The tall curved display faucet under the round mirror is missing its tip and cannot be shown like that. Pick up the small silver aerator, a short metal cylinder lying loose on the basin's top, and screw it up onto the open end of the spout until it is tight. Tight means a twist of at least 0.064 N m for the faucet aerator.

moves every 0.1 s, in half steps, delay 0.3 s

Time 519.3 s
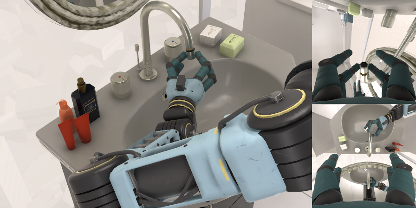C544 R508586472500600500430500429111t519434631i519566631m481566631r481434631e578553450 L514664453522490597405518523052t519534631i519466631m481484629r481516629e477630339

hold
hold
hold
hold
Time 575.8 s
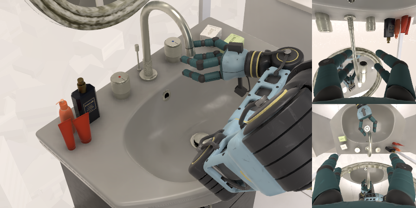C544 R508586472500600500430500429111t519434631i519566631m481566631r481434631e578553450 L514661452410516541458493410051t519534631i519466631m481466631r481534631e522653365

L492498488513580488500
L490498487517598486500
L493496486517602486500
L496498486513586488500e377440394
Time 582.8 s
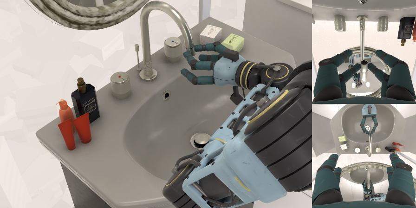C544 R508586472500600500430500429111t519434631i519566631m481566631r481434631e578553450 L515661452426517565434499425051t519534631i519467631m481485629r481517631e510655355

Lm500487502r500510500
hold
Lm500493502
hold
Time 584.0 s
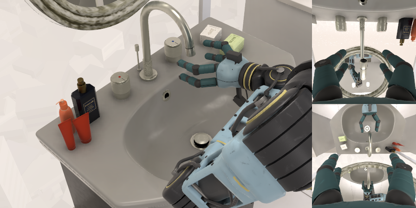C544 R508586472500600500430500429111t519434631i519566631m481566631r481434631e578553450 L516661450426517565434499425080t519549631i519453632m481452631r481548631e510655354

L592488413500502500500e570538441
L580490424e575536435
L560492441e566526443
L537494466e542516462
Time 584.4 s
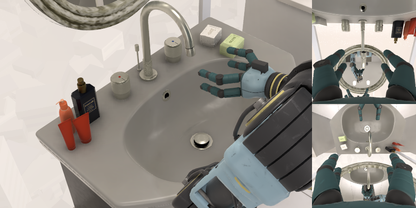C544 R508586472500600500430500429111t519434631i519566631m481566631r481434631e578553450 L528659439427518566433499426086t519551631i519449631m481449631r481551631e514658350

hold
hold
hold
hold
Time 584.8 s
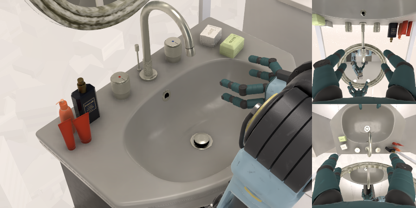C544 R508586472500600500430500429111t519434631i519566631m481566631r481434631e578553450 L539658429427518566433499426086t519551631i519449631m481449631r481552631e525663341

hold
hold
hold
hold
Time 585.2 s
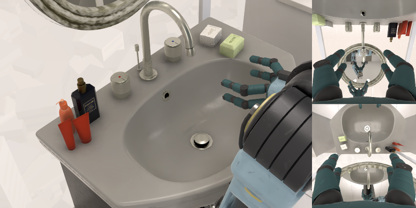C544 R508586472500600500430500429111t519434631i519566631m481566631r481434631e578553450 L540657428427518566433499426086t519551631i519449631m481449631r481552631e526663340

hold
hold
hold
hold
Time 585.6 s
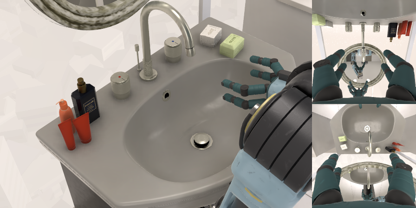C544 R508586472500600500430500429111t519434631i519566631m481566631r481434631e578553450 L540657428427518566433499426086t519551631i519449631m481449631r481552631e526663340

hold
hold
hold
hold
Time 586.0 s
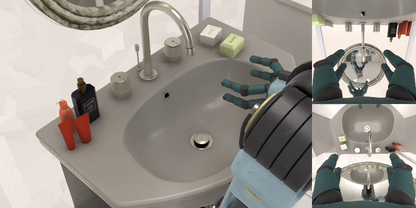C544 R508586472500600500430500429111t519434631i519566631m481566631r481434631e578553450 L540657428427518566433499426086t519551631i519449631m481449631r481552631e526663340

done
